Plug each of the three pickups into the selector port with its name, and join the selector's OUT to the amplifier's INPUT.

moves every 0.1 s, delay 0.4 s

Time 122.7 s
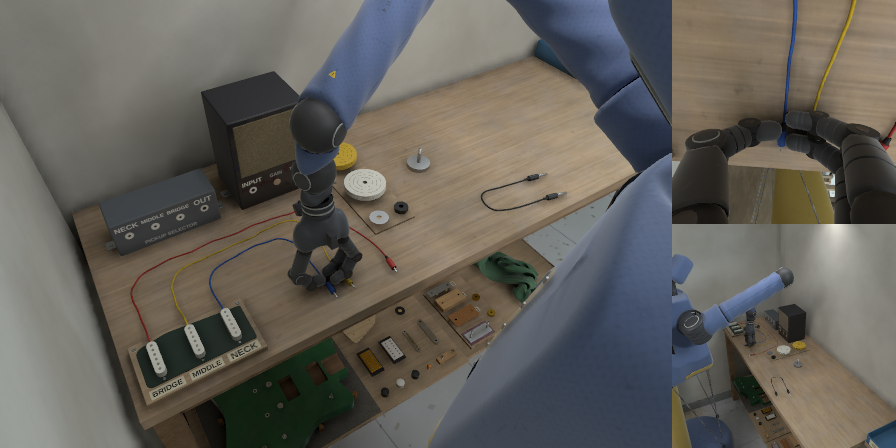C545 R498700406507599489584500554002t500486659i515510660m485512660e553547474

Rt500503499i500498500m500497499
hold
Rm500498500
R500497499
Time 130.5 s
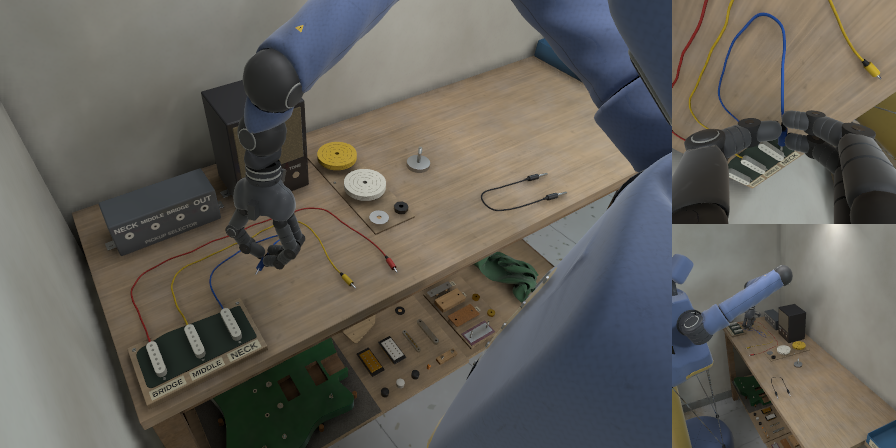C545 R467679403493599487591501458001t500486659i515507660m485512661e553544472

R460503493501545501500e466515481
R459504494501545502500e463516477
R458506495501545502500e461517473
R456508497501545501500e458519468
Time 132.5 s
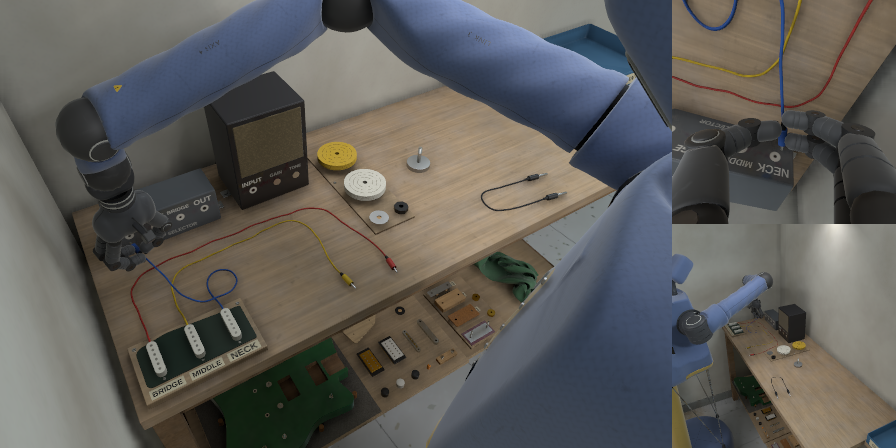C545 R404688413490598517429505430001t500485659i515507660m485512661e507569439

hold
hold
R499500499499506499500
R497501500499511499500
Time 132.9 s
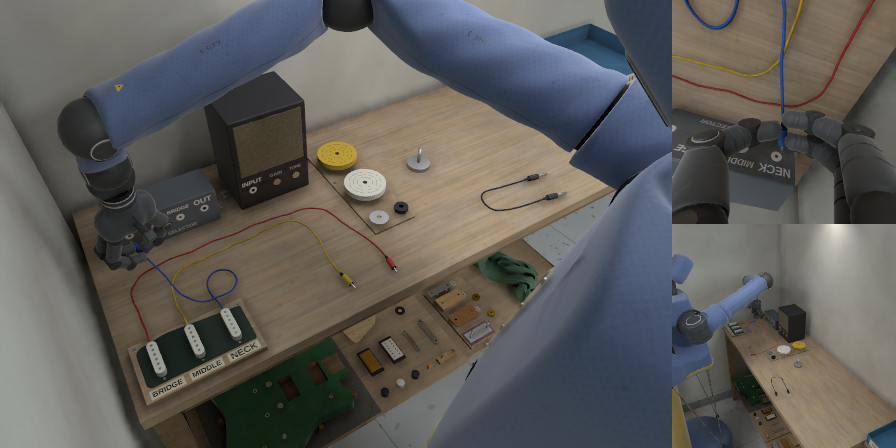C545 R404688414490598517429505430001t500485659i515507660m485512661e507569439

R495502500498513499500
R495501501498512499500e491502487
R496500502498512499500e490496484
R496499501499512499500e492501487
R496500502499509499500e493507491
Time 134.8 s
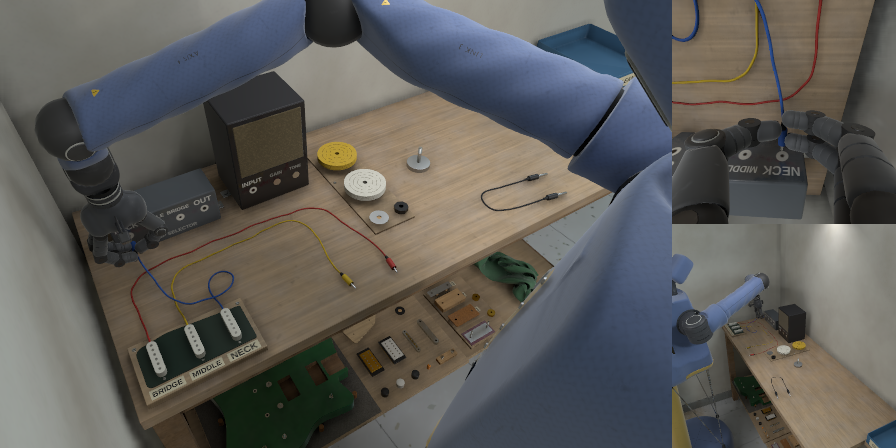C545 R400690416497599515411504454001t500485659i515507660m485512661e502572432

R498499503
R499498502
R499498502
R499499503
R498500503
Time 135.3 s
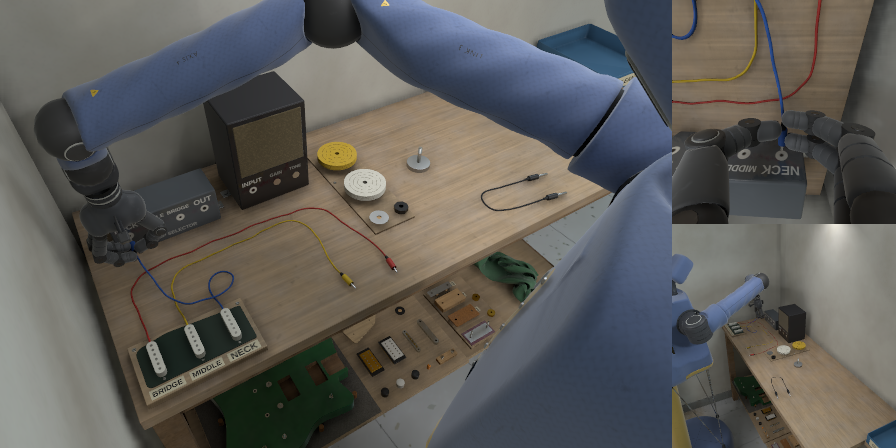C545 R399690417497599515411504454001t500485659i515507660m485512661e502572432

R498501505t500504498i500498499
R497500506m500495498
R497499508t500505497i500497498
Rt500506497
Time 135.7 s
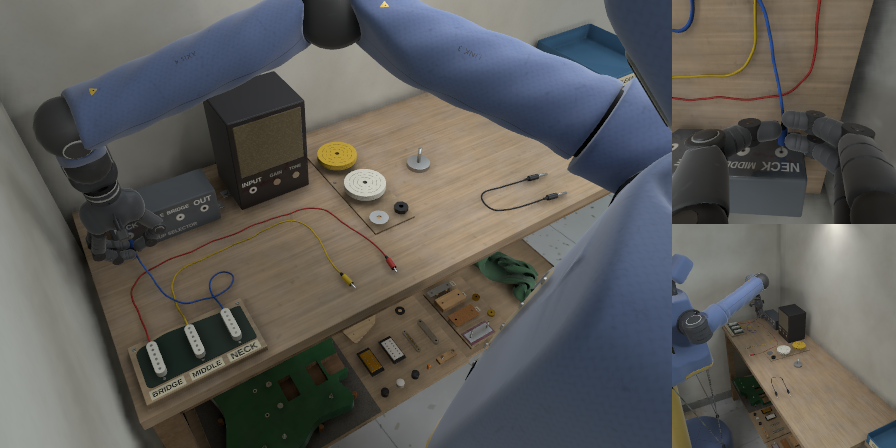C545 R398690418497599515411504454001t500485659i515507660m485512661e501573432

Rm500495497
Rt500507496i500496497m500494497
hold
R499498508
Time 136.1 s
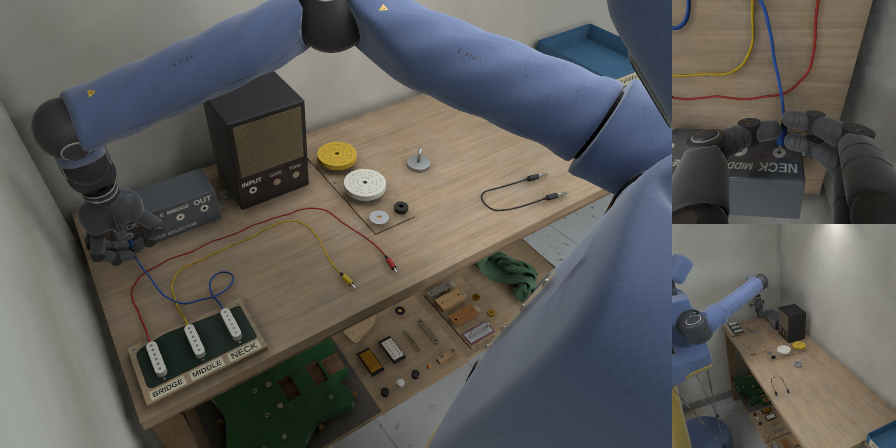C545 R398691418497599514412504453002t500485660i515507660m485511661e501574431

R502498503
R505497499
R506496499
R506495500
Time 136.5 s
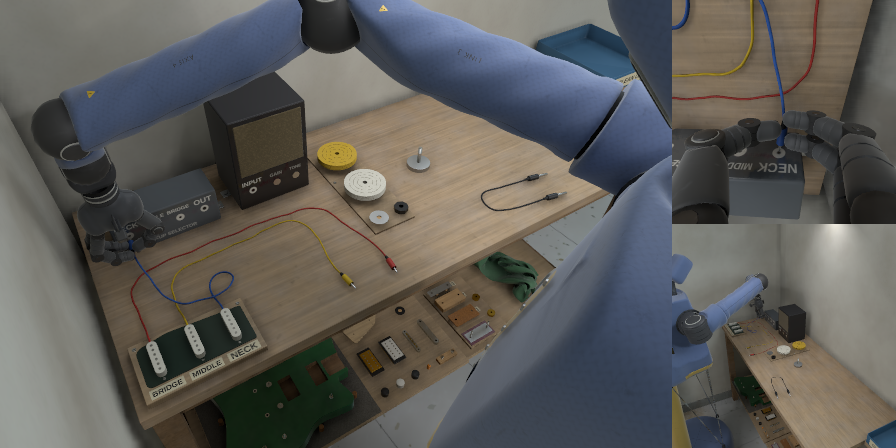C545 R398691418497599514412504453002t500485660i515508660m485512661e501574431

R504495500t500505497i500497499m500495497
R501496500t500503498i500498500m500496498
R499498501
R498499503t500504498
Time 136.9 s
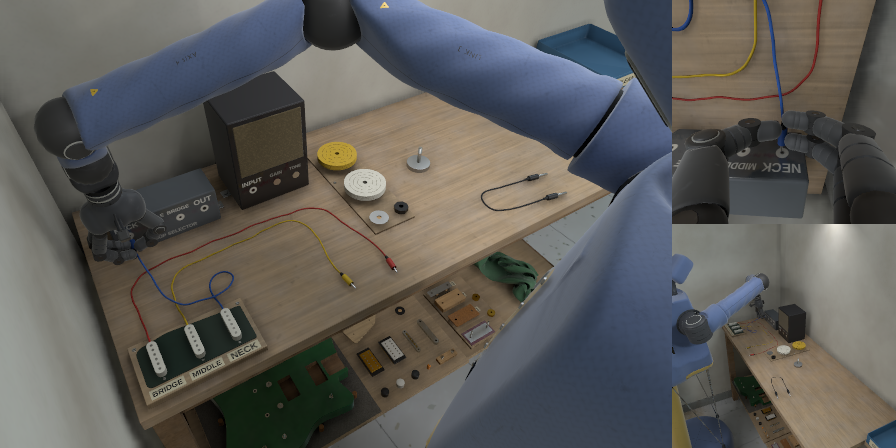C545 R399691418497599515411504454001t500486660i515507659m485512661e502573433

R497499506
R497499508
R497498508t500505497i500497498m500495498
hold
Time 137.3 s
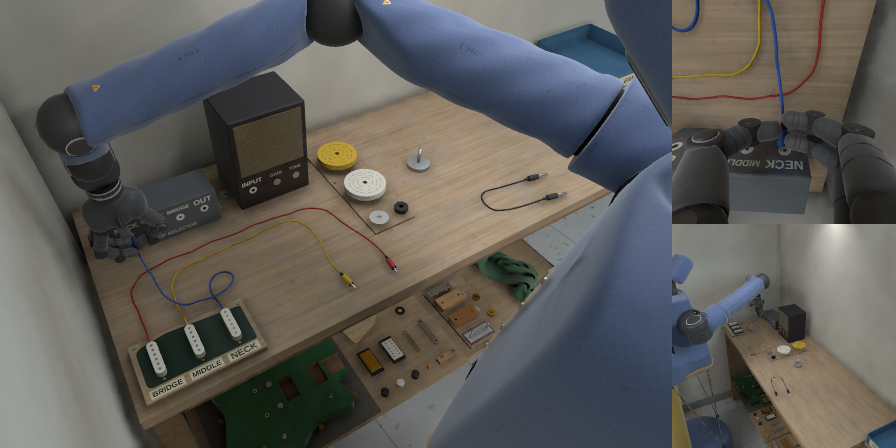C545 R399690418497599515411504454001t500485660i515507660m485512661e502572433

R498498508t500506496i500496497m500495497
Ri500495497m500494497
Rt500506496
R502497500t500506497i500492495
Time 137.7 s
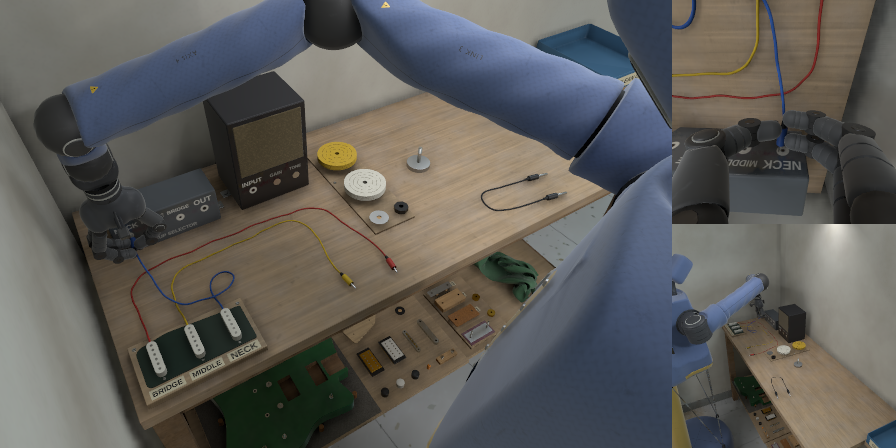C545 R399690418497599514412504453002t500485660i515508661m485512661e502573432

R504497496
R503498495
R501500495i500494496m500496498
R499500496t500505498m500496498
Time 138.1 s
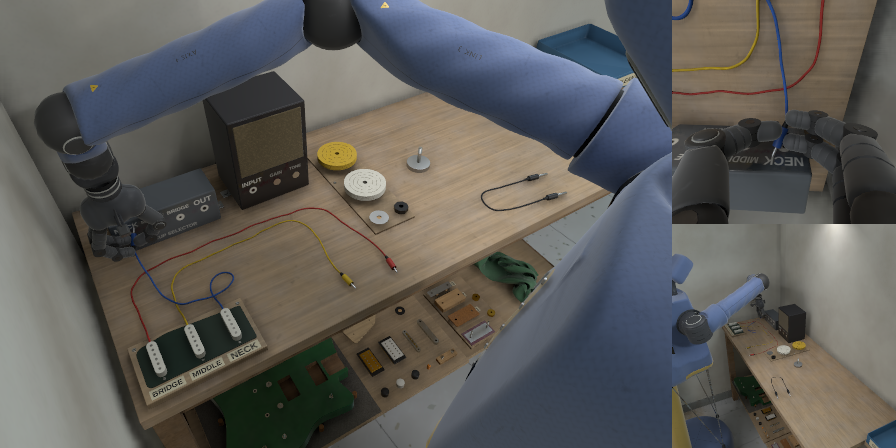C545 R398690420497599515411504454002t500486659i515511663m485510660e502573433

R499499498
R500499500
R500499502
R499499503e497502496
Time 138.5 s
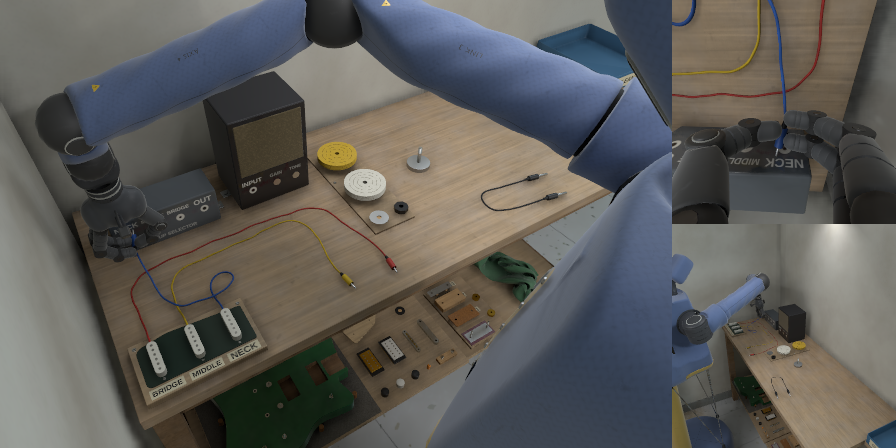C545 R399690419497599515411504454001t500486659i515509662m485510661e502573433

R498498503e496500494
R498498503t500505497e496502495
R499498503t500506497i500494496
Rm500495498
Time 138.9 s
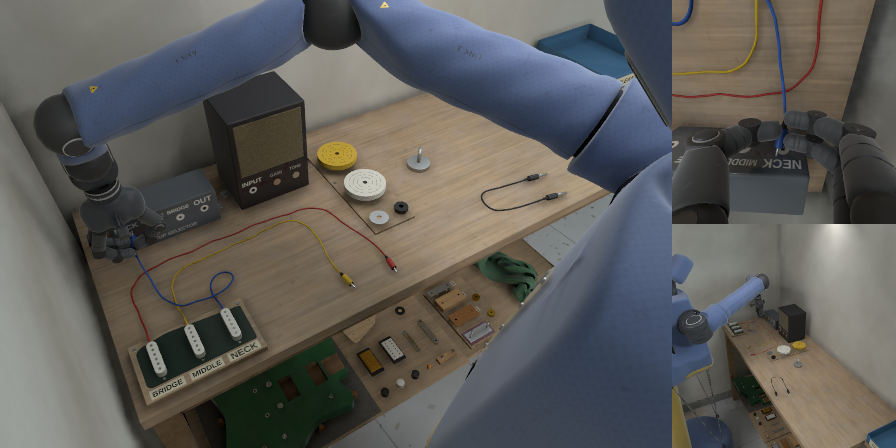C545 R398690419497599515411504454001t500486659i515509662m485511661e502573433

hold
hold
R505498495
R510498486
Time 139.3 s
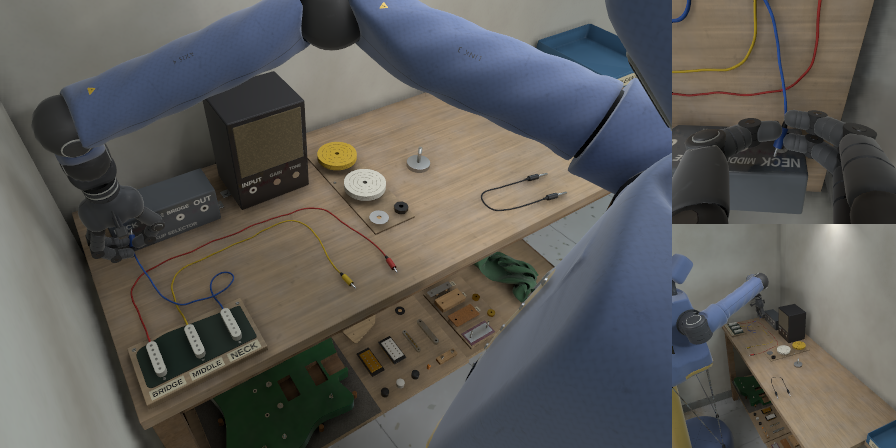C545 R398690419497599515411504454001t500486659i515510662m485510660e501573431

R515498477499499500500t500505497m500496498
R518498473499498501500i500495497
R519499472499497501500
R519501473498497501500e505499508
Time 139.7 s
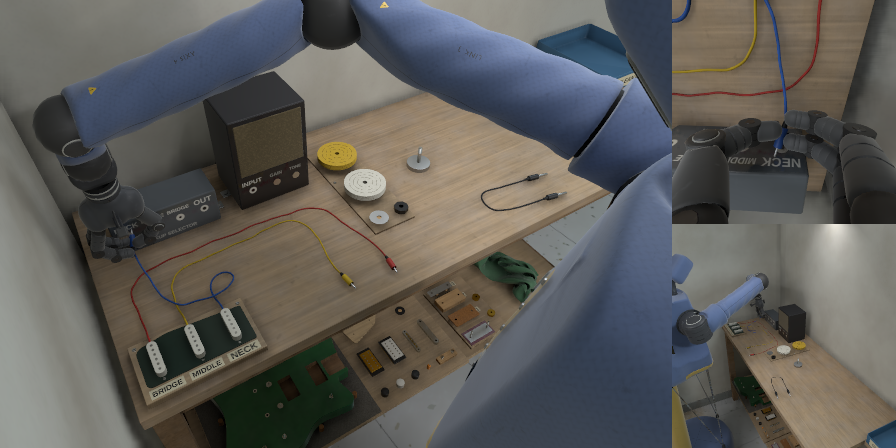C545 R398690419497599515411504454001t500486659i515509662m485510661e502572432

R518505474e504501506
R517511477499498501500
R513518482499498500500
R508521489499498500500
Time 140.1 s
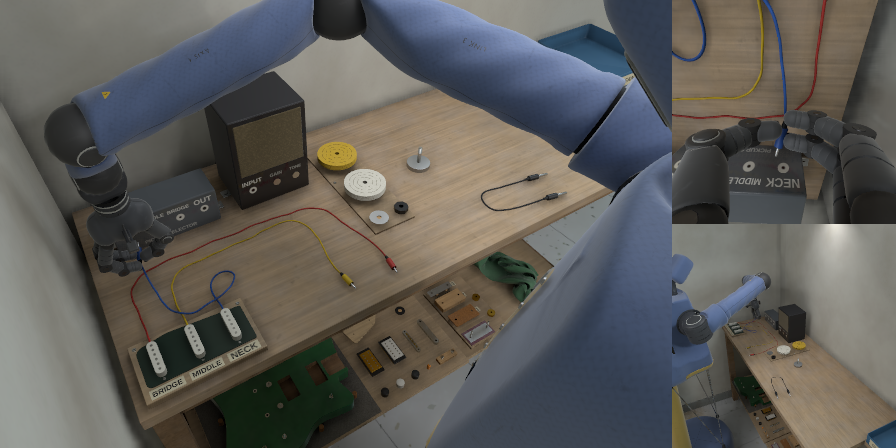C545 R405690409495599514413503452001t500486659i515509662m485511661e504571436

R503519494t500503498i500496497m500497498
R502514497
R501506499499500500500
Rm500497499
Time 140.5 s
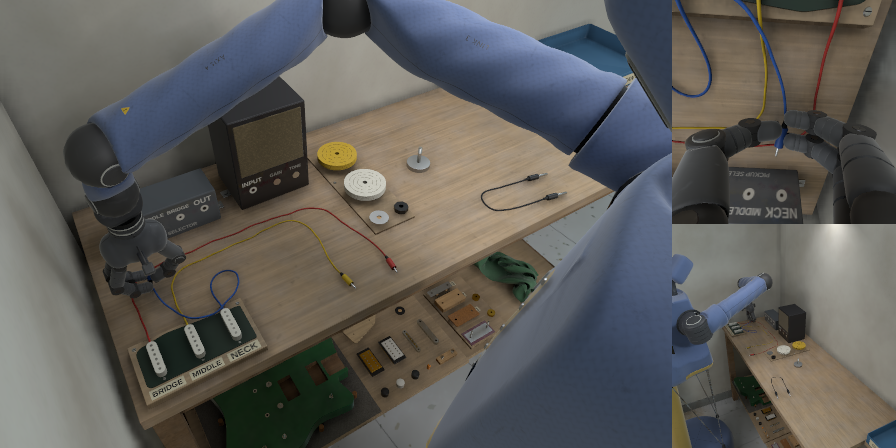C545 R411694400494599513414501449001t500486659i515509662m485511661e506572438

R501499500t500504498
hold
hold
Rt500501499i500501499m500500499
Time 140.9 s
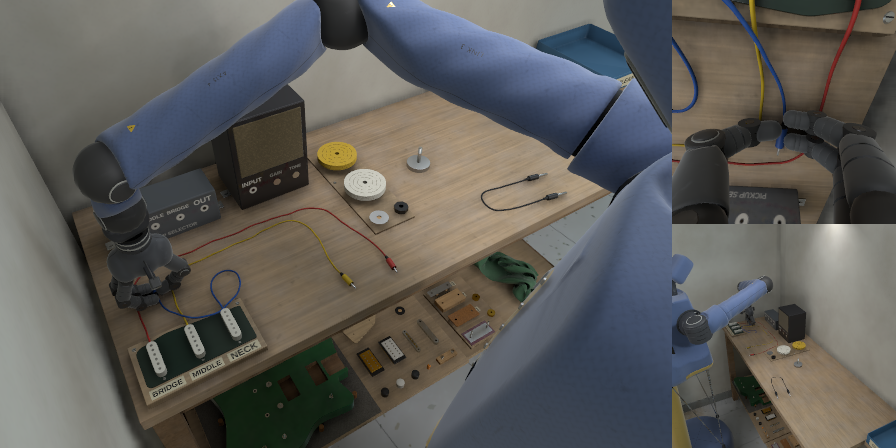C545 R412701398494599512415501448002t500485659i515508661m485511661e505576439

Rt500495500i500509500m500507499
Rt500490501i500513500m500511499
Rt500491500i500512500m500510500
hold
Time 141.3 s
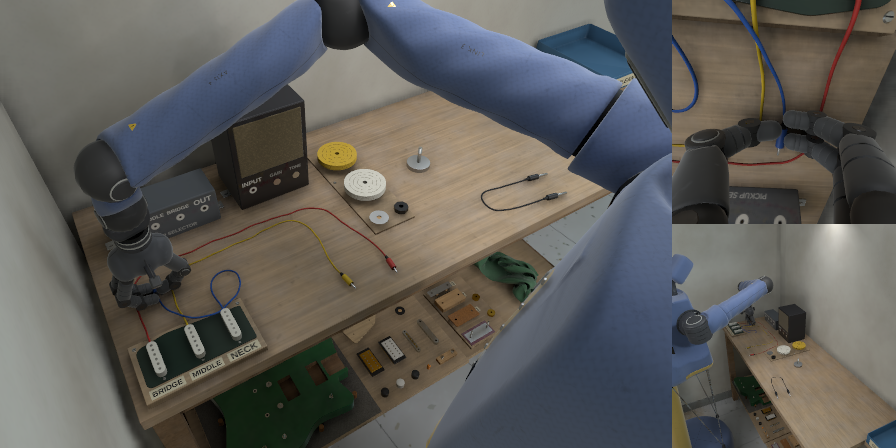C545 R412701398494599511415500448002t500485659i515508660m485511661e505577439

hold
hold
hold
hold
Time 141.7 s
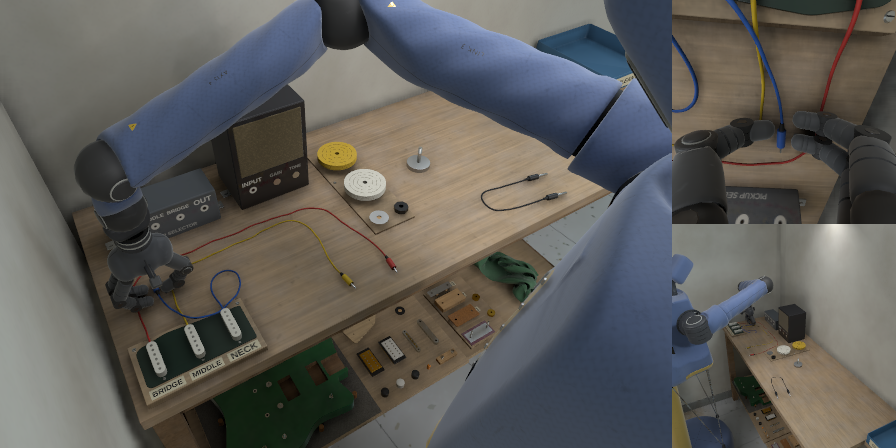C545 R412701398494599511415500448022t500477659i515521660m485521660e505577439

hold
hold
R501501500
R502502500
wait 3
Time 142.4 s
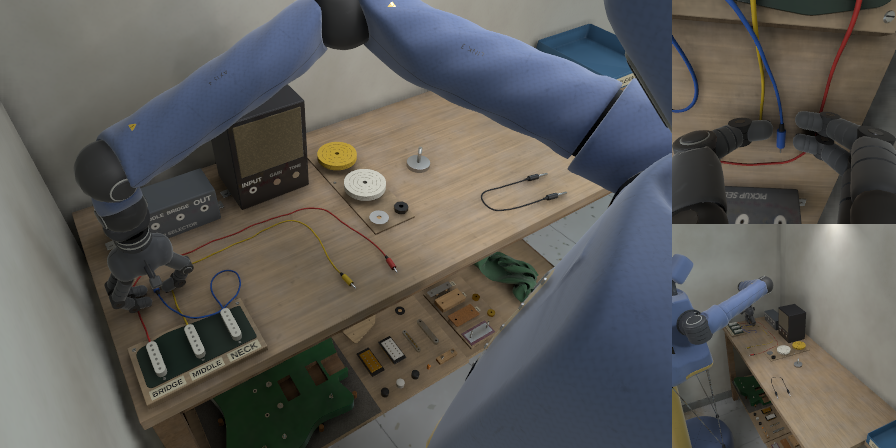C545 R412701398494599511415500448024t500476659i515522660m485522660e505577439

R502501499t500506500i500496501m500495500
R503501499
Ri500496501m500495500
Rt500504500i500496501m500495500
Ri500496501m500495500
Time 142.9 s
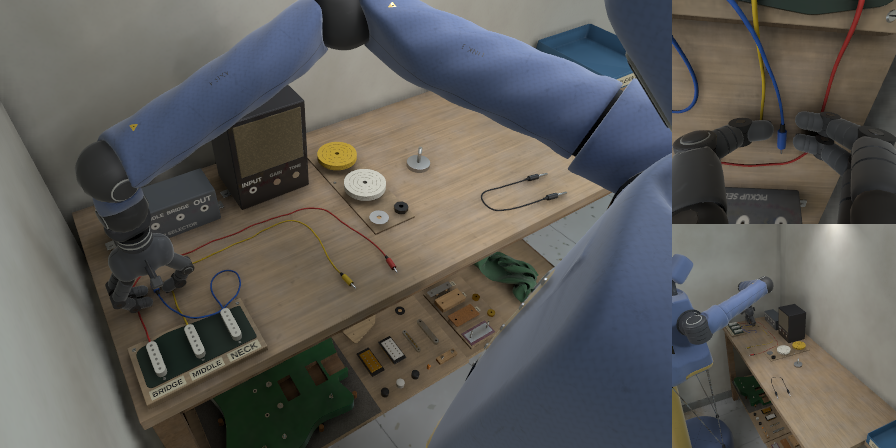C545 R413701398494599511415500448023t500476659i515522659m485522660e505577440

Rt500503500i500496501m500495500
Rt500503500i500496501m500495500
Rt500504500i500496501m500495500
R501500499t500504500i500496501m500498500
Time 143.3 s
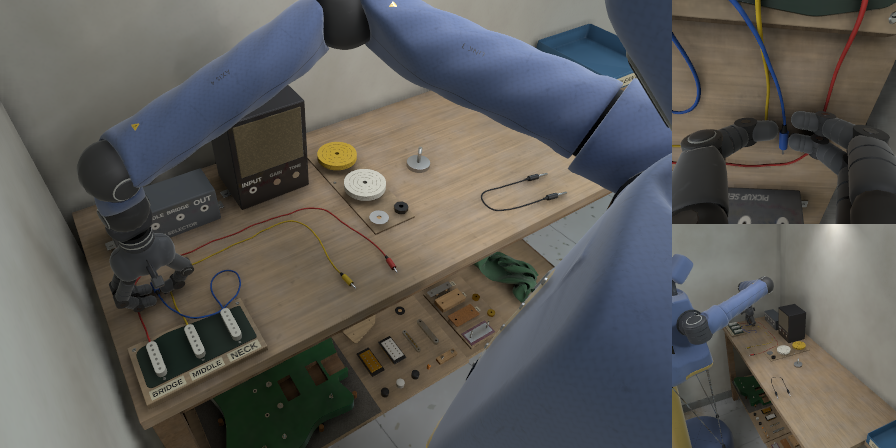C545 R413701399494599511415500448011t500482659i515517659m485516660e506577440

Rt500499500i500496501m500501500
Ri500495500
Ri500495500m500500499
Ri500495500
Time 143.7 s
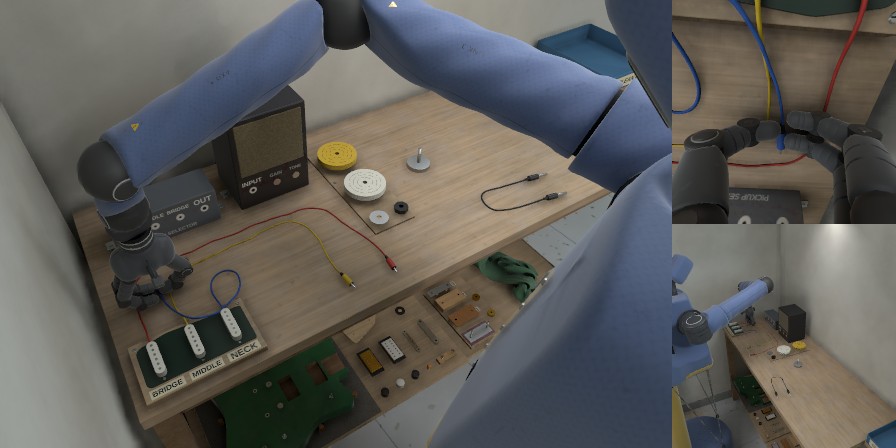C545 R413701399494599511415500448005t500485659i515512660m485511660e506577440

Rt500501500i500500501
Rt500503499i500500499m500498499
Rt500505498i500499499m500496499
R501498499t500506497i500498498m500495498
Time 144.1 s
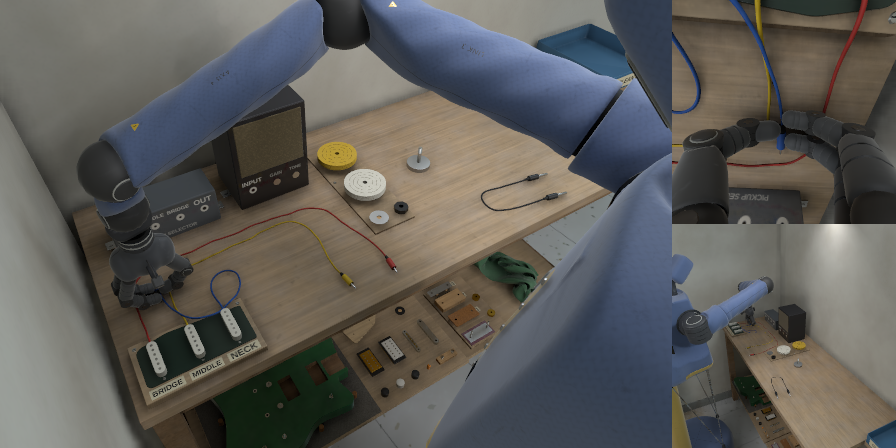C545 R413701399494599511415500448003t500484659i515507660m485512660e506577440

R501494499
R500491499i500497499
R500488499e500493498
R500486498e501490498
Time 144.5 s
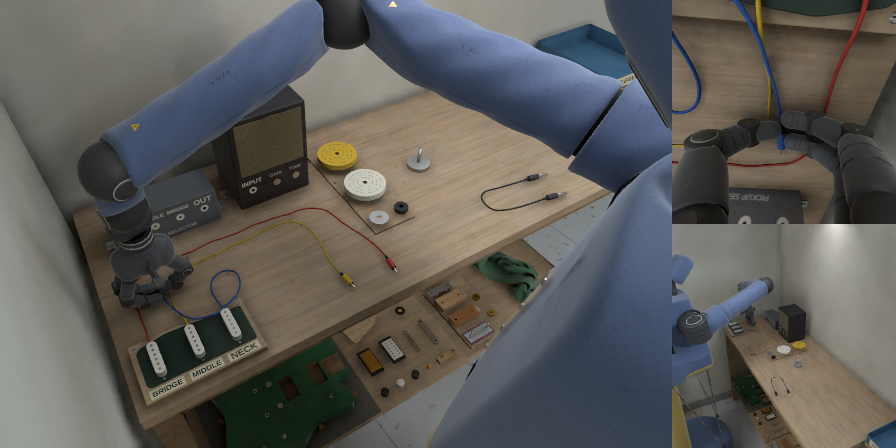C545 R413701399494599511415500448001t500485659i515506659m485511660e506577440

R501485498m500495498e501492499
R501490499
hold
hold
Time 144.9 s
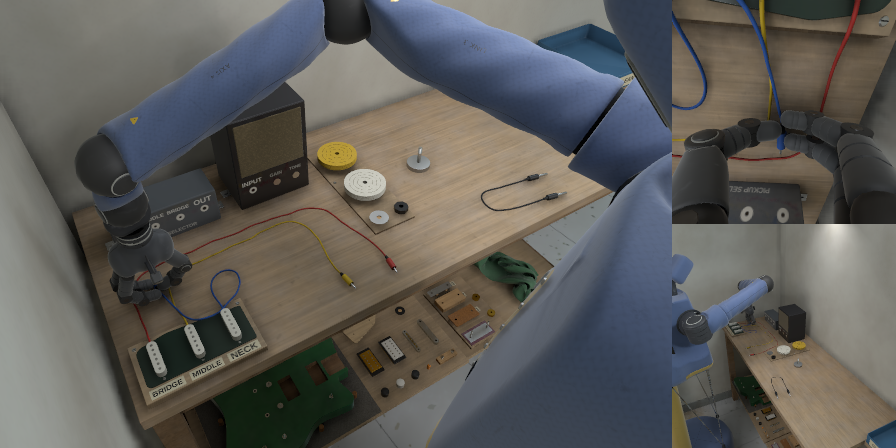C545 R413698399493599511415500448000t500485659i515505659m485511660e506575440

hold
R494491504501500501500
R487485512502501501500
R479485523502502501500
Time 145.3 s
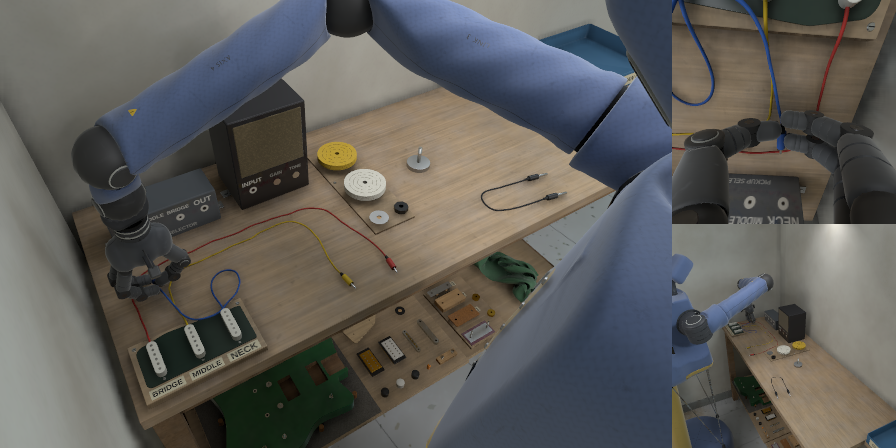C545 R413695399494599511415500448000t500485659i515505660m485511660e507572440

R474491531
R478496530501501501500
R485498523e498503497
R493498512e499501498
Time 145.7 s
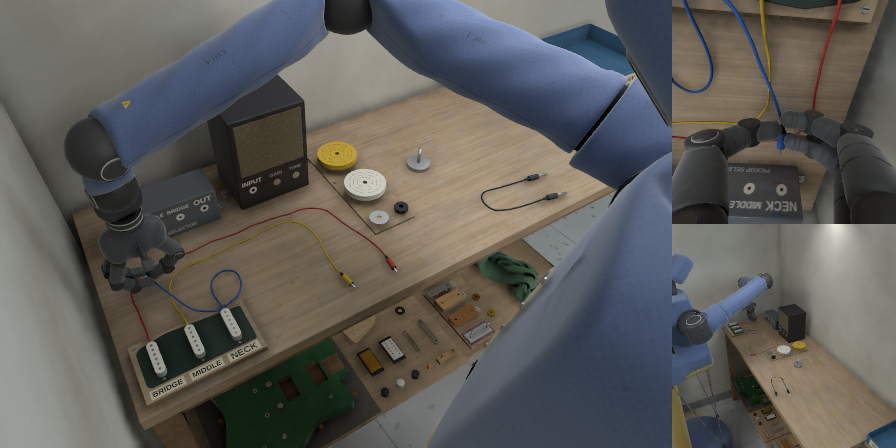C545 R410691402493599512414500449000t500485659i515505660m485511660e507570439

Re499502499
hold
hold
R500501501500498500500
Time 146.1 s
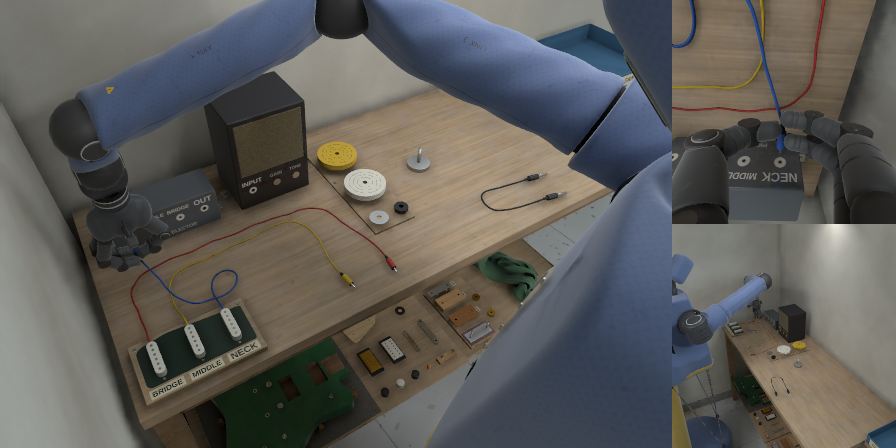C545 R401690414492599513413500450000t500485659i515505660m485511660e505571437

R499502503500497500500
R498501505
R498499505
R498498503
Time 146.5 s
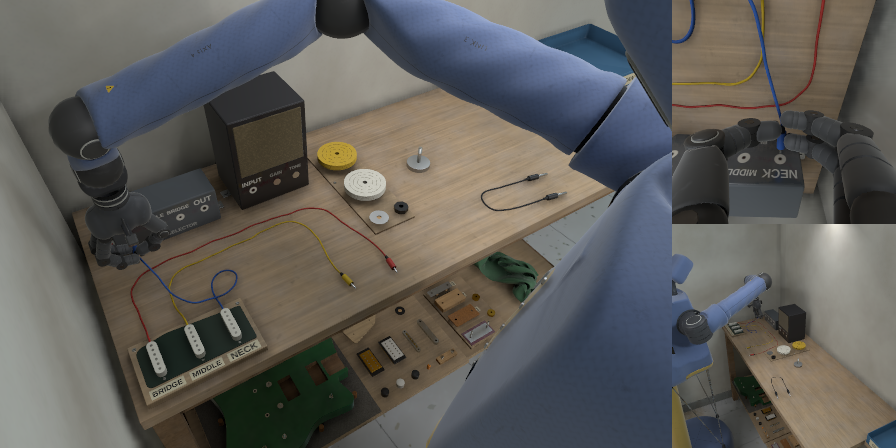C545 R401690414492599513414500450000t500485659i515505660m485511660e505571437

R499499502
R498500503
R498501504
R498500504
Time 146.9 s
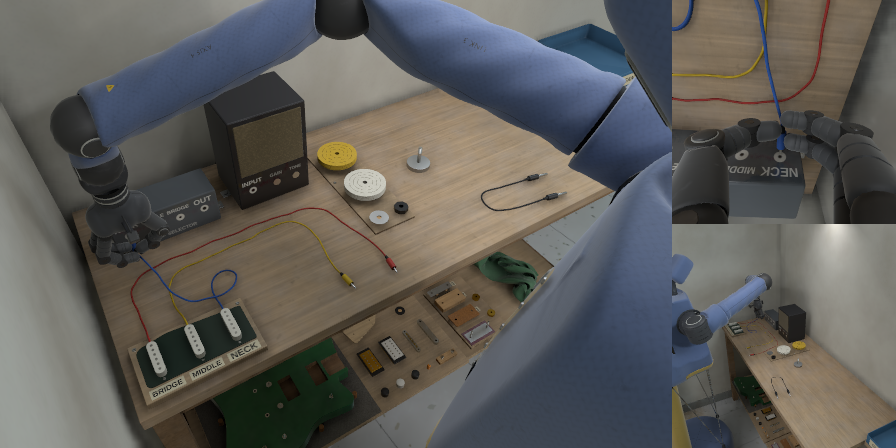C545 R400690416492599513415500447000t500485659i515505660m485511660e505572437

R498499503
R499498502t500505497
Rt500505498i500498499m500496499
Rt500505497
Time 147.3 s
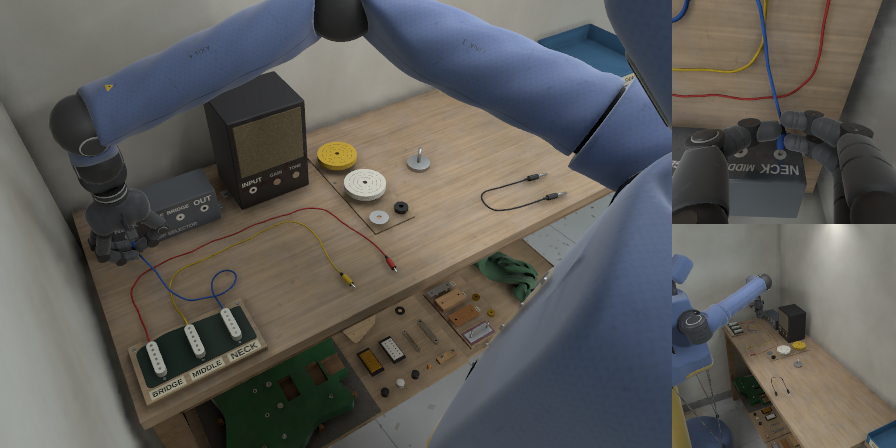C545 R399691418492599513415500447000t500485659i515505660m485511660e505572437

R500499500t500506497i500497498m500495498
Rt500507496i500496498
R500499500t500508495i500495497m500493497
R500498501
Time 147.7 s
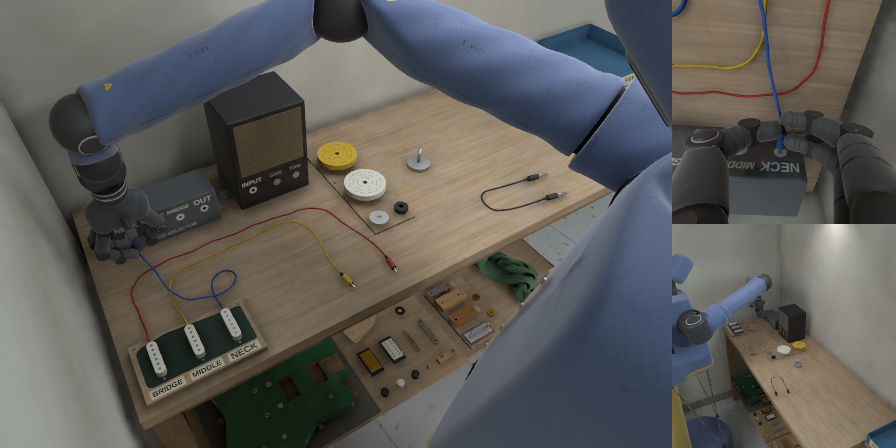C545 R398691418492599513415500447000t500485659i515505660m485511660e505572437

R500498503t500509495i500495497
R499498504
R498499505
R498499506
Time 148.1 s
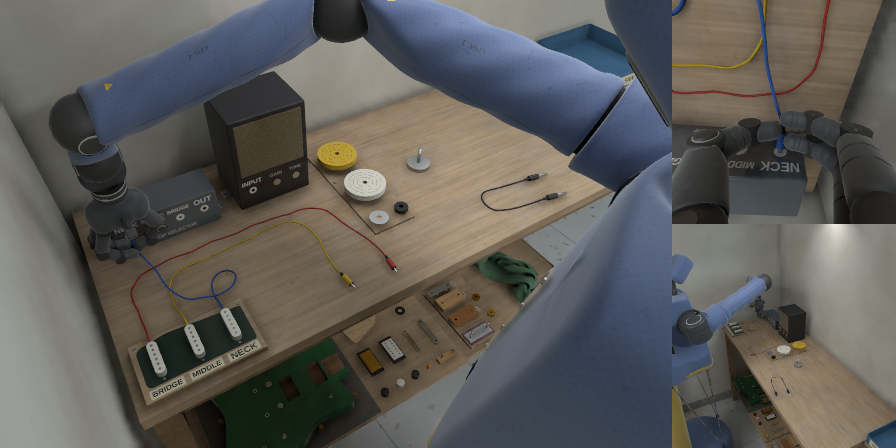C545 R398691419492599513415500447000t500486659i515505660m485511660e505572437

R497499506
R497499507
R497499506
R497499507
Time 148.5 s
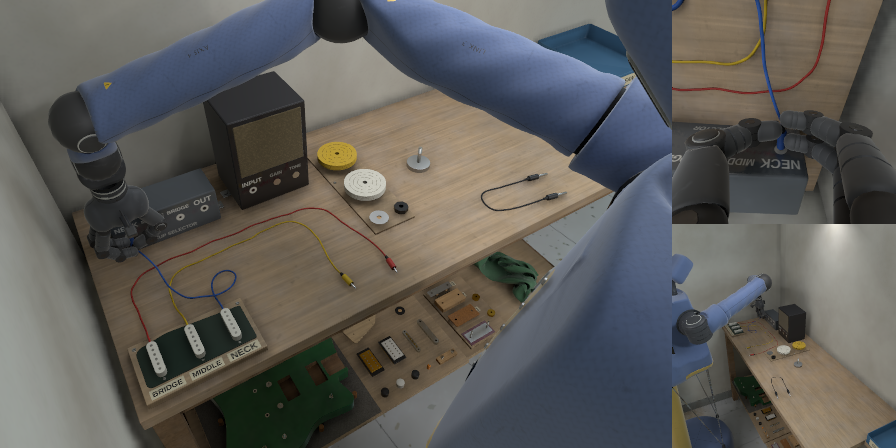C545 R398691420492599513415500447000t500486659i515505659m485511660e505573437

hold
hold
R500499502
R502499499e501498500
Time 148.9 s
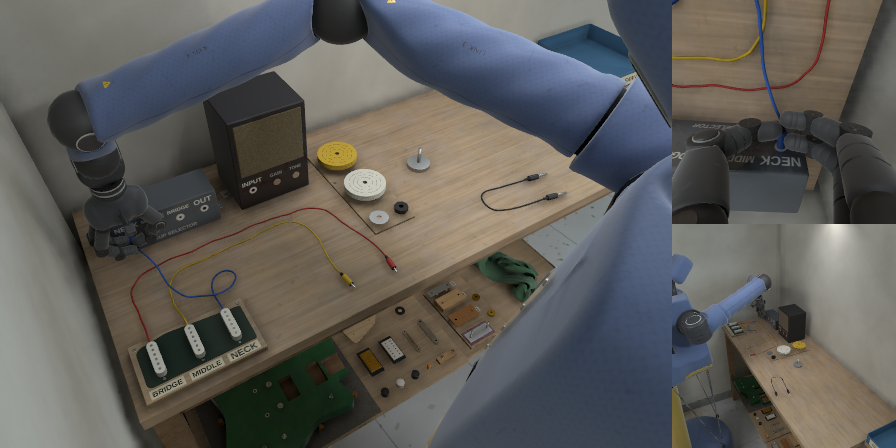C545 R397691421492599513415500447000t500486659i515504659m485511660e504573437

R502499499
R502499499
hold
hold
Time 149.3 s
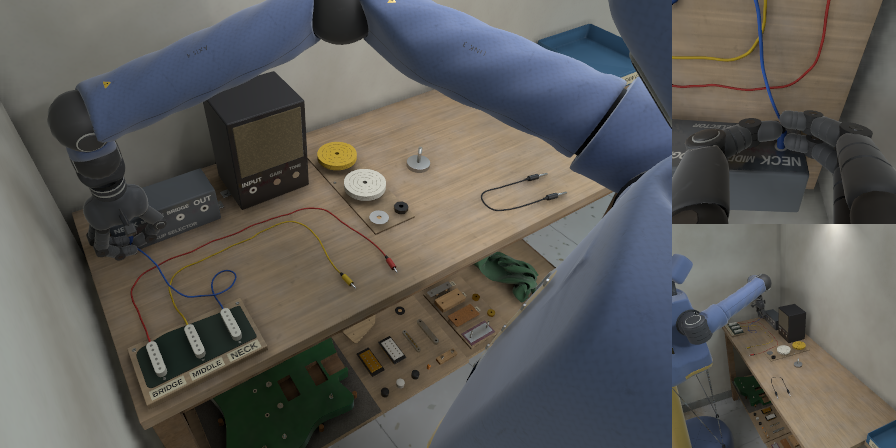C545 R397691421492599513415500447000t500486659i515504659m485511660e504573437

R501499500t500507496i500497498m500493497
Rt500502497i500504499m500499498
Rt500496499i500511500m500505499
Rt500493500i500513501m500507500
Rt500493501m500507501
R500499499t500496500m500504500
